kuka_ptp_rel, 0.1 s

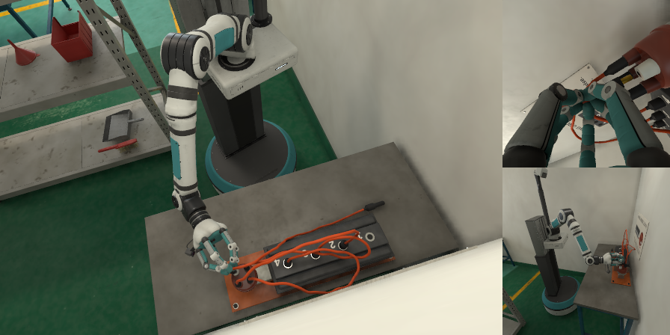R joints 46 54 92 125 69 117, 703 -396 1031, 100 6 0, -6 100 -1, 5, tips 0 -12 144, 9 -10 141, 11 7 143, 0 7 140, -13 -1 144. Torso joints 704. Base. Camera 853 -335 1828, -42 16 -89, 52 85 -9

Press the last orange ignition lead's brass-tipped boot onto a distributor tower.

PTP_REL {A1 -0.15, A2 0.29, A3 0.02, A4 0.23, A5 0.21, A6 -1.25}
GRIP(17.5)
